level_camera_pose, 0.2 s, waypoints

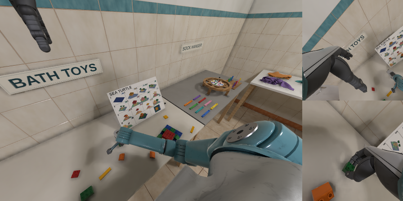R -196 613 346, 0 100 0, -57 0 82, 25, tips 16 27 124, 24 68 125, 6 68 124. L -246 36 266, 0 100 0, 63 0 -77, 96, tips 15 12 123, 21 -106 124, 4 -106 125. Base. Camera 635, 0 62 79, 100 0 0
R451653336500600500443500582025t500500500i500500500m500500500 L438509316500600500563500423096t500500500i500500500m500500500 B500500500

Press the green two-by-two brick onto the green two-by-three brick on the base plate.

R474632342500600500443500582010t503531488i498484495m499486494 L439509316500600500563500423096 B500501500
